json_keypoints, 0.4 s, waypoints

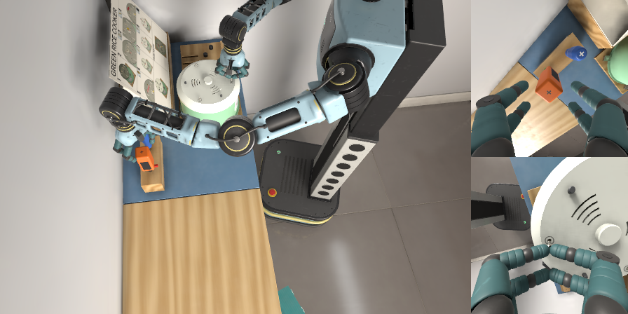R 391 -28 960, 0 0 -100, 100 6 0, 0, tips 19 -7 109, 19 8 110, -19 6 108, -19 -6 108. L 605 353 1035, 0 0 -100, -44 -90 0, 62, tips 19 39 131, 19 -39 131, -19 -39 131, -19 39 131. Base. Camera 242 768 1971, 7 -42 -90, -98 -19 2
{"right": {"points": [391.7, -28.4, 1080.4, 381.4, -28.6, 960.5, 401.4, -27.4, 960.4], "thumb": [18.6, -7.0, 109.2], "index": [18.6, 8.2, 109.6], "middle": [-18.6, 6.0, 108.1], "ring": [-18.6, -6.2, 108.0]}, "left": {"points": [605.6, 352.8, 1155.1, 587.4, 316.3, 1035.1, 623.6, 389.6, 1035.2], "thumb": [18.6, 39.3, 130.9], "index": [18.6, -38.8, 131.2], "middle": [-18.6, -38.7, 130.9], "ring": [-18.6, 38.6, 130.9]}, "base": [0.0, 0.0, 0.000]}

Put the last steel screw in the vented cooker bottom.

{"right": {"points": [392.5, -28.1, 1077.4, 382.2, -28.3, 957.5, 402.2, -27.0, 957.4], "thumb": [18.6, -3.4, 106.4], "index": [18.6, 2.9, 105.5], "middle": [-18.6, 2.7, 106.0], "ring": [-18.6, -2.8, 106.0]}, "left": {"thumb": [18.6, 39.4, 130.9], "index": [18.6, -39.0, 131.2], "middle": [-18.6, -39.3, 131.0], "ring": [-18.6, 39.4, 130.9]}, "base": [-0.2, -0.1, 0.000]}
